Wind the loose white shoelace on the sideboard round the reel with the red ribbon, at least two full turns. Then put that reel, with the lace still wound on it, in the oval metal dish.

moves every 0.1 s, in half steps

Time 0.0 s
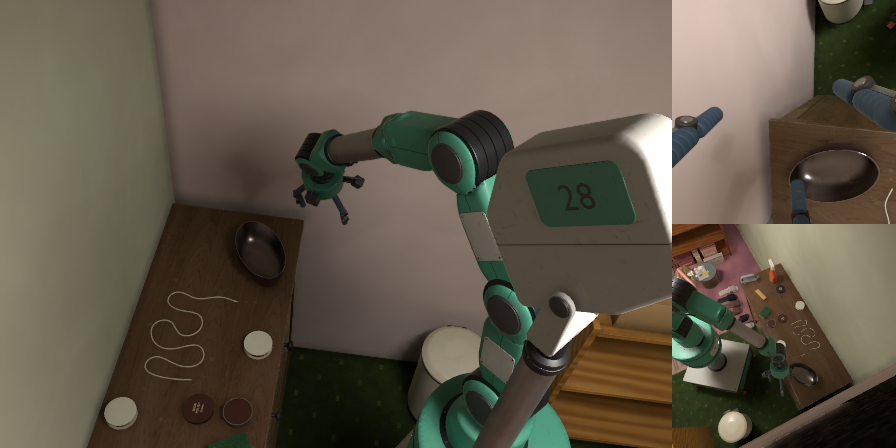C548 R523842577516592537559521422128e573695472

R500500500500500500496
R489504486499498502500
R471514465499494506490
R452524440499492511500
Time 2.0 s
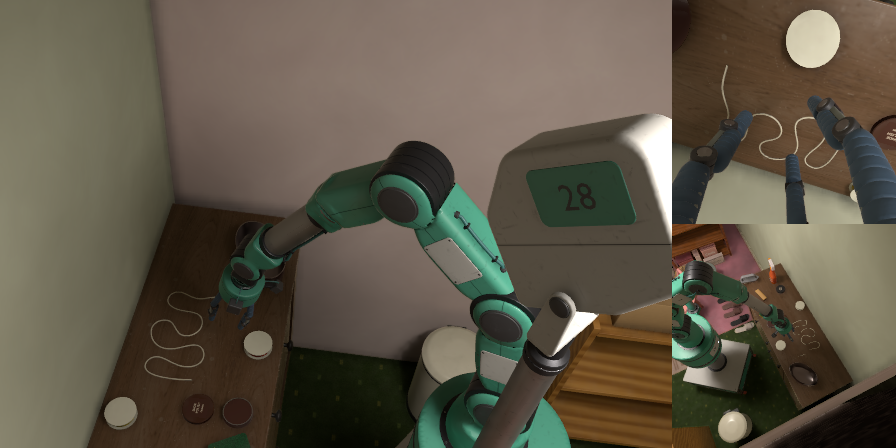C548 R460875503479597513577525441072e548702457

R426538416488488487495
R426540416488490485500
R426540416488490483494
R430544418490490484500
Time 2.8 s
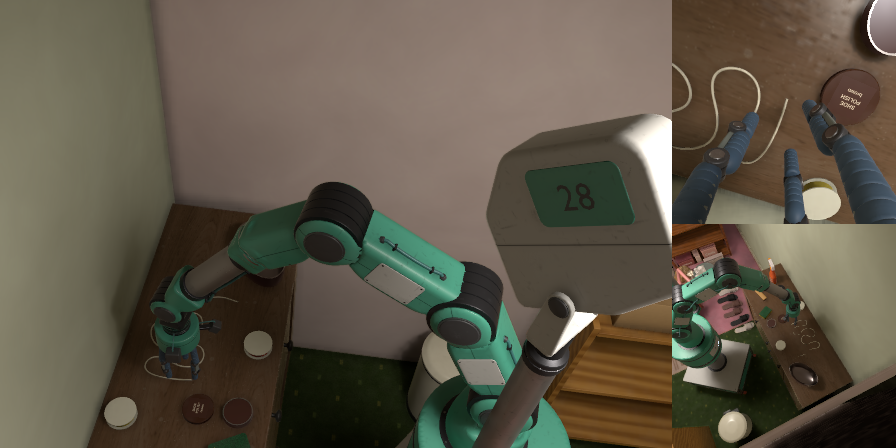C548 R436894475500600501586501450058e518722451

hold
hold
hold
R499504502500500500476
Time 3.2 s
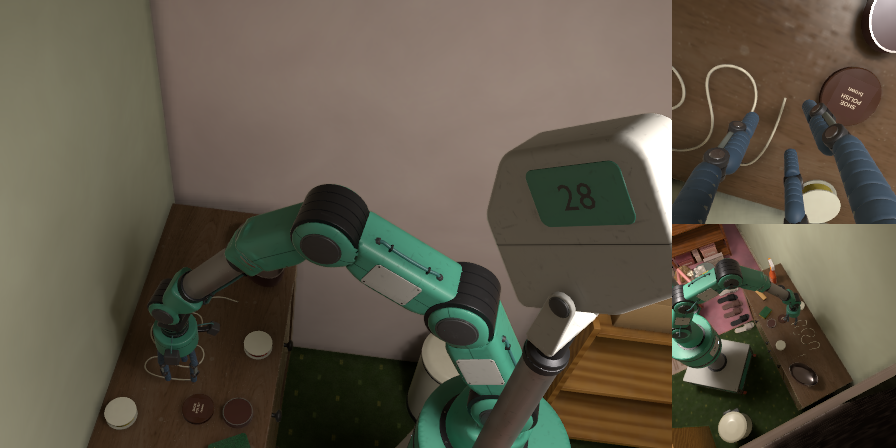C548 R436895474500600500587500450058e516724451

R501520503
R503538504500498500500
R503544504
R503536504
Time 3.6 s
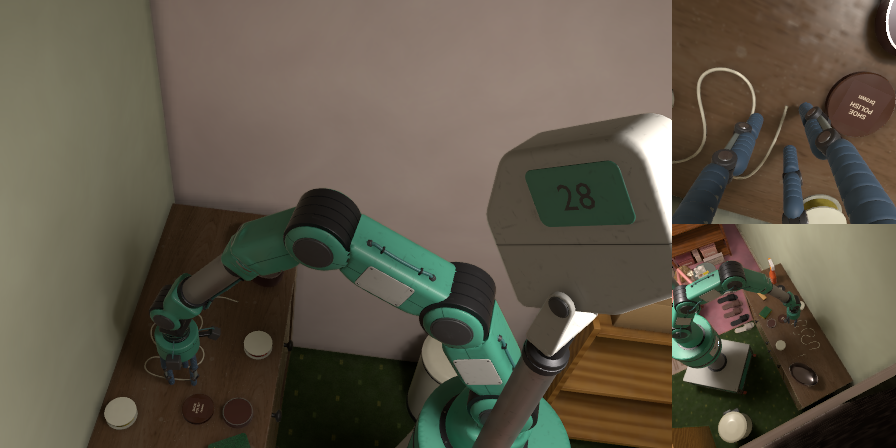C548 R436902475500600500587500451037e513728452

R501528503
R502526501499500502467
R500518500
R500508500
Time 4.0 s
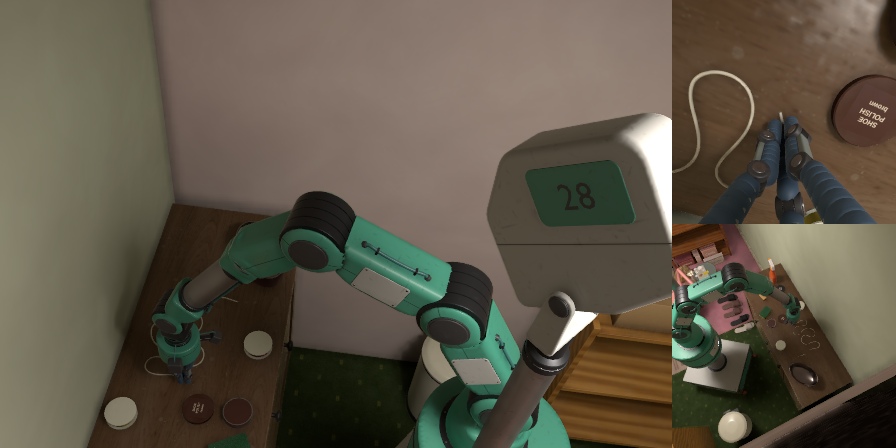C548 R436906475500600500587500451004e511731453

R499504497500500500500
hold
hold
R500470504
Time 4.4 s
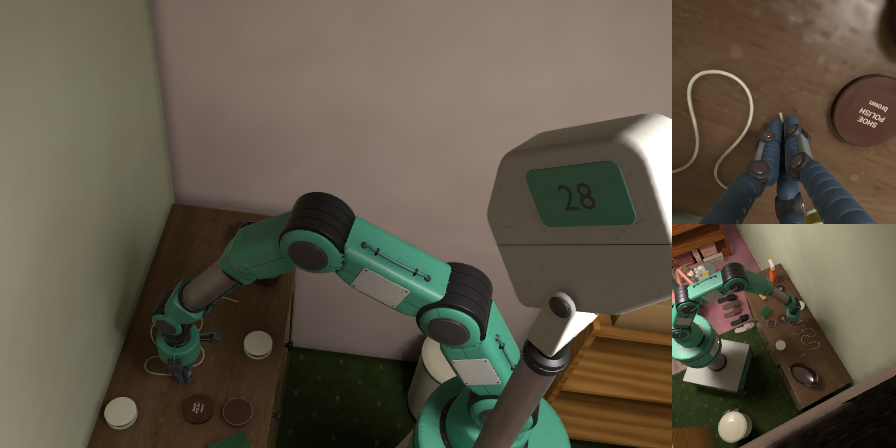C548 R436906475500600500587500451004e511731453

R501436507501500503500
R505402507500500504500
R513390502500500504500
R518384500501500503500
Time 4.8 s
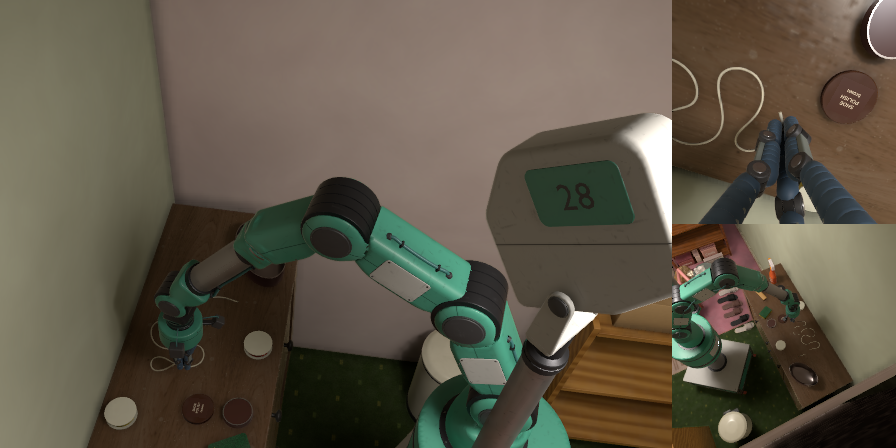C548 R437887476496600500587504451004e520720451

R521382499503500504500
R521384497501500503500
R521384497501500503500
R519382498501500503500
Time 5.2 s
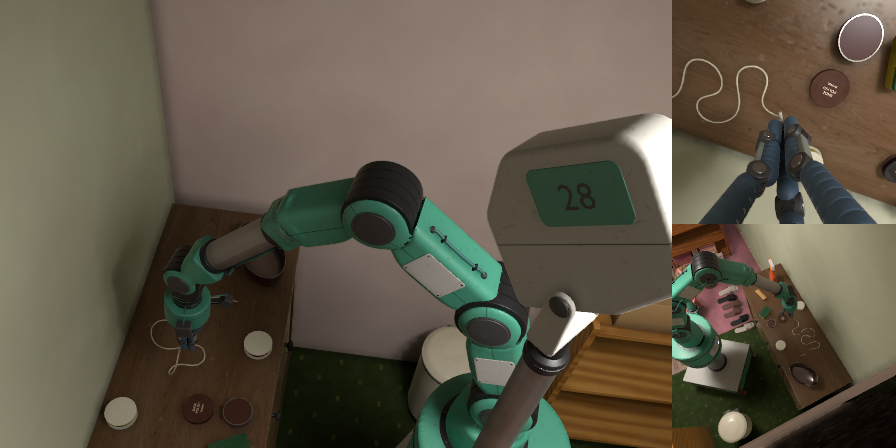C548 R442863476493600502587507451004e536705447

R521384497501500503500
R521382497501500503500
R521382497501500503500
R519384498501500503500
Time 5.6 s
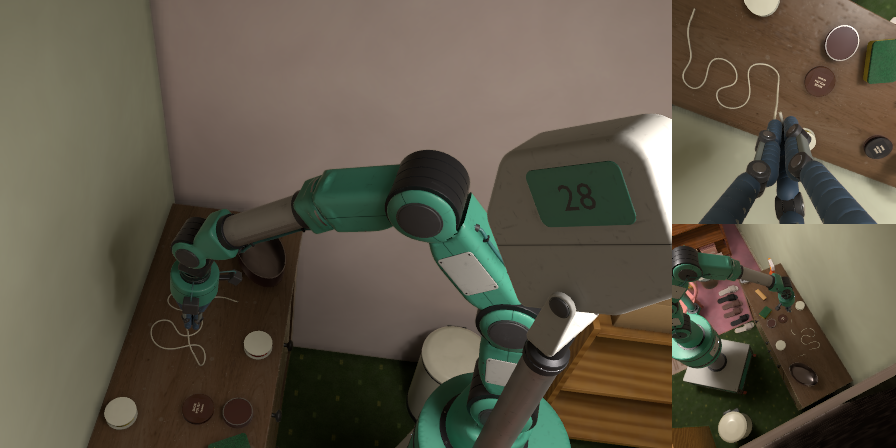C548 R446839475490599503586510451004e552693442

R519386498501500503500
R519382498503500504500
R520382496503500504500
R520382496501500503500
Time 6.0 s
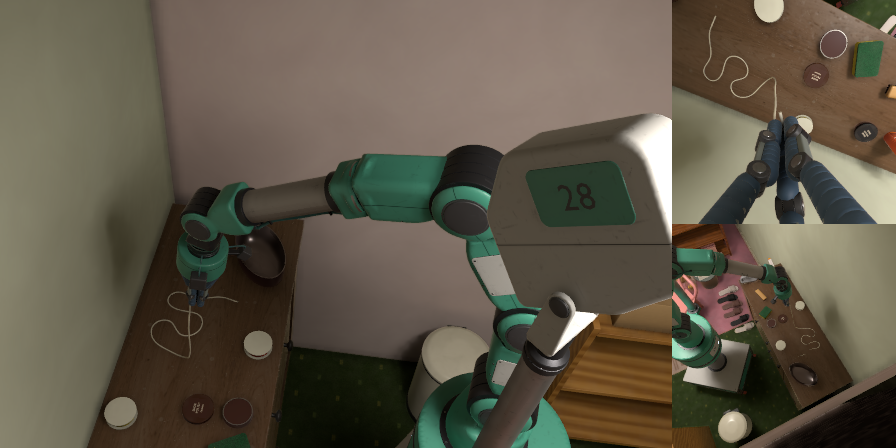C548 R450815475486599504586514451004e567685438

R520384496501500503500
R521384499501500503500
R520384496500500504500
R520382496500500504500
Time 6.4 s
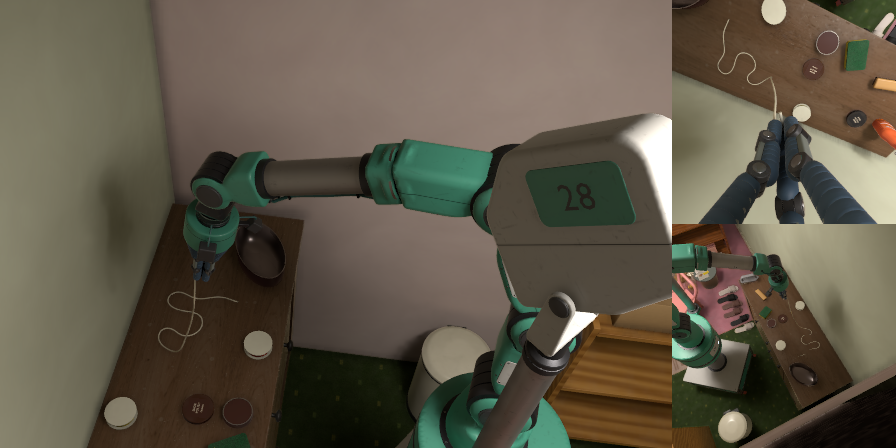C548 R455791474483598505585517451004e581679433

R519386498501500503500
R521384499503500504500
R521384499503500504500
R521382497503500504500
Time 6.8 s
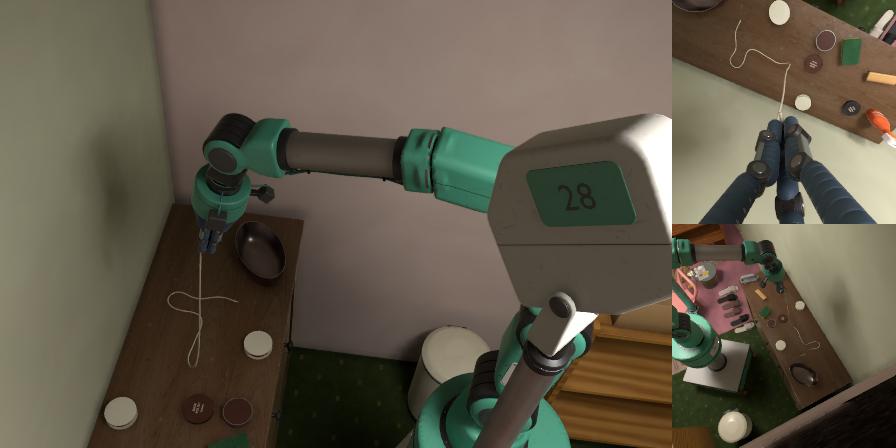C548 R459766474479598507585521451004e593676430

R519384498501500503500
R519386498500500504500
R520384496500500504500
R520386496503500504500
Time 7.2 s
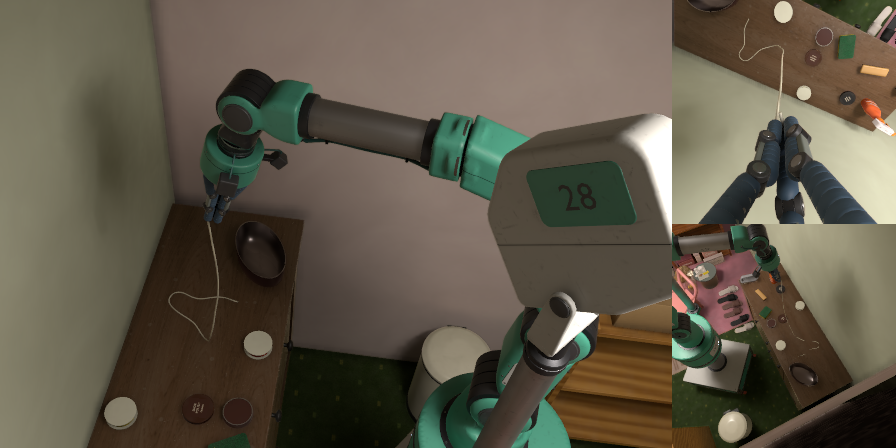C548 R463743473476597507584524452004e601674427

R519386498503500504500
R521384499502500505500
R521384499
R520384496501500503500
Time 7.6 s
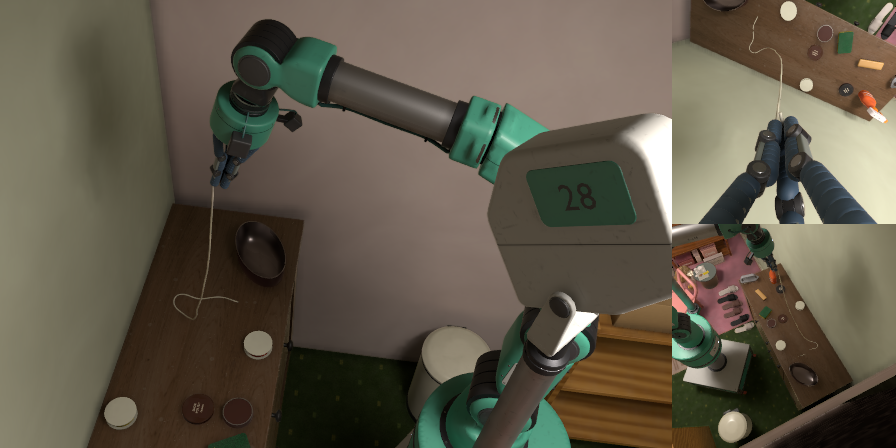C548 R467719473473596508583527452004e605673426

R522394491503500504500
R537426467500500504500
R554468442
R566512430497500501500
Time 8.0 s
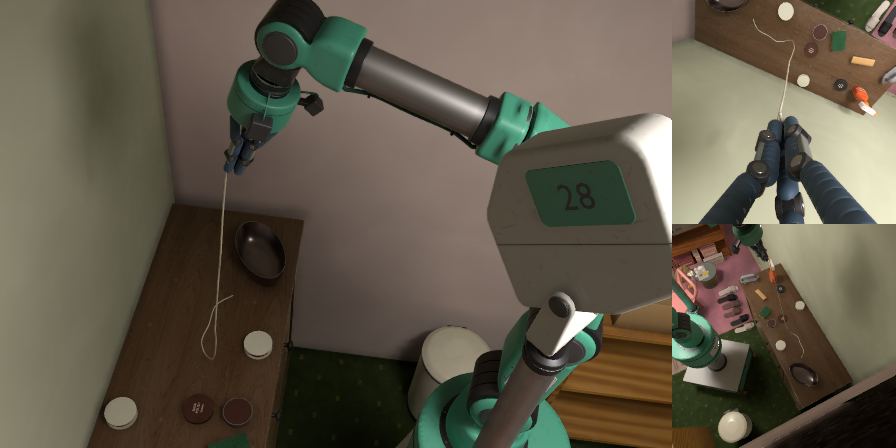C548 R476706465471595509582530452004e612673424

R579532437496500498500
R596528465
R607512496498500495500
R614502523501500494500
